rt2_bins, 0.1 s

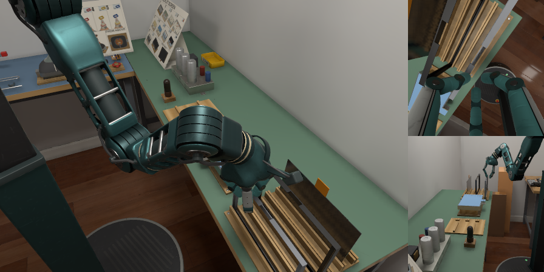R 204 -432 176, 17 -5 -98, -92 34 -17, 22, tips 0 -20 152, 17 10 152, -17 10 152. Base. Camera -116 -620 643, 54 54 -64, 70 -71 -1

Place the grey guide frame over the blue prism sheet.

0 129 119 129 131 137 126 216 128 128 128 128 128 128 128 128 128 128 128 128
